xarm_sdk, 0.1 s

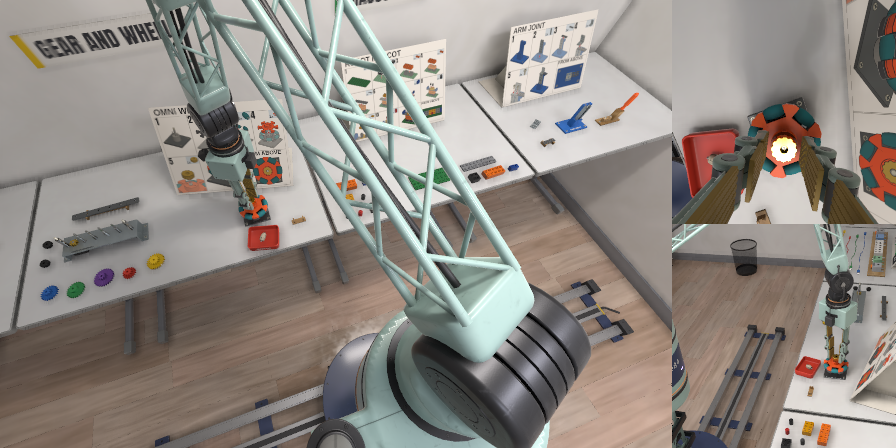R 680 272 93, 0 0 -100, 89 -45 0, 39. Camera 43 189 919, 48 -16 -87, -32 -95 0
arm.set_servo_cartesian([679.5, 272.4, 93.2, 180.0, 0.0, 63.1])
arm.set_gripper_position(191)

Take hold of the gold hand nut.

arm.set_servo_cartesian([680.0, 272.1, 93.1, 180.0, 0.0, 84.6])
